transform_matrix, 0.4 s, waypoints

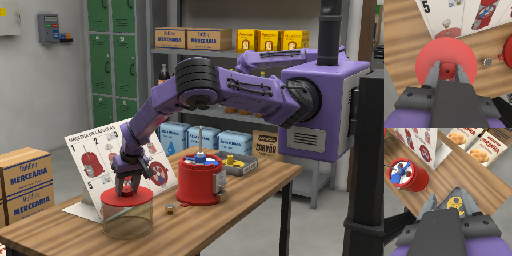R 553 -265 1045, 36 45 -82, 78 -63 0, 60. L 527 361 893, 34 -18 -92, -46 -89 0, 40. Base. Camera -351 1366 1420, 52 -82 -25, -84 -54 0
right matrix: 0.512 0.781 0.358 0.553 0.638 -0.625 0.450 -0.265 0.576 -0.002 -0.818 1.045; gripper: 0.060
left matrix: 0.818 -0.461 0.343 0.527 -0.425 -0.887 -0.179 0.361 0.387 0.001 -0.922 0.893; gripper: 0.040
base: 0.000 0.000 0.000

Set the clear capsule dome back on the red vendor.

right matrix: 0.512 0.781 0.359 0.552 0.637 -0.625 0.451 -0.265 0.576 -0.002 -0.817 1.046
left matrix: 0.818 -0.461 0.344 0.523 -0.425 -0.887 -0.179 0.331 0.388 0.001 -0.922 1.047; gripper: 0.029
